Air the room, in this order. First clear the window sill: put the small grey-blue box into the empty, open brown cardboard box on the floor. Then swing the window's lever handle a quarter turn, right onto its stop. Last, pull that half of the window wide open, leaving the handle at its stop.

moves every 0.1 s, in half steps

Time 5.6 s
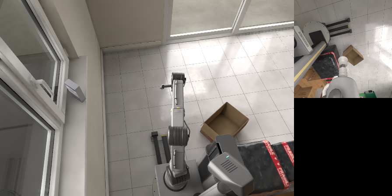C557 R535786436500600500485500599040e528739348

hold
B500497503
B500491511
B500482521
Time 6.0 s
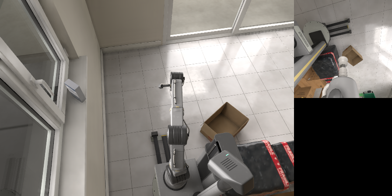C557 R532786438500600500483500599040e528739350

B500472532
B499464541
B497456550
B495449557
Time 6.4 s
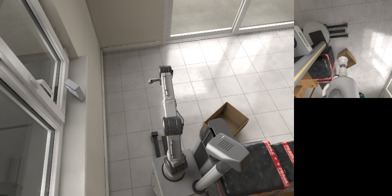C557 R515786452500600500470500595040e523739362

B492443563
B489440568
B486437571
B481437572
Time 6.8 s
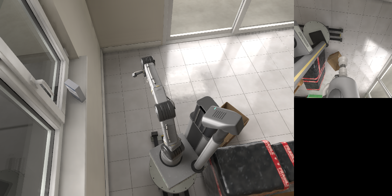C557 R487786470500600500450500587040e514739384

B477438572
B475441571
B473445568
B473450563
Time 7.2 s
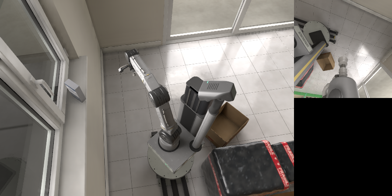C557 R463786484500600500433500574040e507739406

B473457557
B475465549
B479472540
B483480531
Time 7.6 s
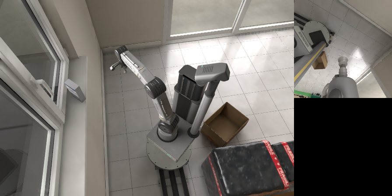C557 R448787491500600500423500564040e502739420

B488487521
B494493511
hold
hold
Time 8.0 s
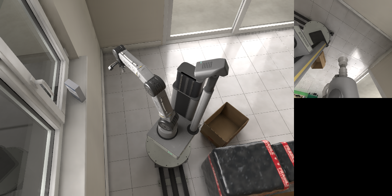C557 R446786492500600500421500561040e501739424

hold
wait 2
R500498500
R500490500e500490500
R500480500e500478500
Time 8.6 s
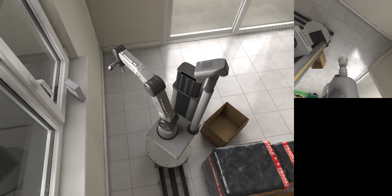C557 R446785492500600500421500561040e501738424

R500470500e500468500
R500462500e500462500
R500454500e500460500
R500450500e500460500
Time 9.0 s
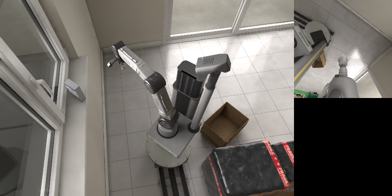C557 R446777492500600500421500561040e501730424

R500454500e500460500
R500458500e500460500
R500460500e500460500
R500460500e500460500
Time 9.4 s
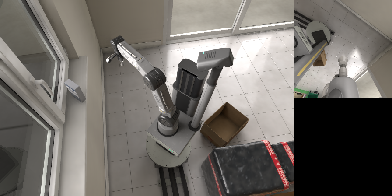C557 R446767492500600500421500561040e501721424

R500462500e500460500
R500460500e500460500
R500462500e500460500
R500460500e500460500
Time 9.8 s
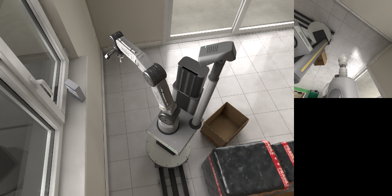C557 R446758492500600500421500561040e501712424

R500462500e500460500
R500460500e500460500
R500458500e500460500
R500458500e500460500
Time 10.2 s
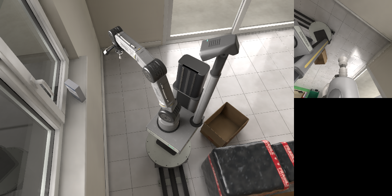C557 R446749492500600500421500561040e501703424

R500462500e500460500
R500464500e500460500
R500462500e500460500
R500460500e500460500
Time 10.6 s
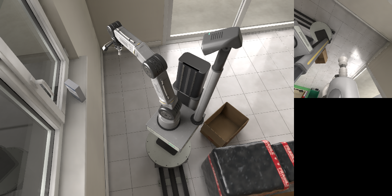C557 R446740492500600500421500561040e501694424

R500460500e500460500
R500460500e500460500
R500464500e500460500
R500472500e500460500
